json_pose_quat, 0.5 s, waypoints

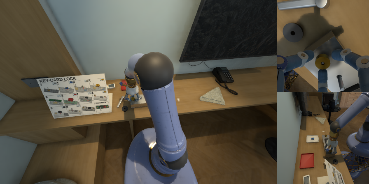R 454 129 83, 1 0 -100, 40 -92 0, 36, tips 0 -26 146, 22 13 147, -22 13 147. Camera 16 142 701, 62 -8 -78, -12 -99 0
{"arm": {"position": [0.454, 0.129, 0.083], "rotation": [0.002, 0.979, 0.204, 0.004], "gripper": 0.036, "thumb": [0.000, -0.026, 0.146], "index": [0.022, 0.013, 0.147], "middle": [-0.022, 0.013, 0.147]}}

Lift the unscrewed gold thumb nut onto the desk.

{"arm": {"position": [0.453, 0.128, 0.082], "rotation": [0.001, 0.937, -0.349, 0.003], "gripper": 0.031, "thumb": [0.000, -0.024, 0.147], "index": [0.020, 0.011, 0.146], "middle": [-0.020, 0.011, 0.146]}}
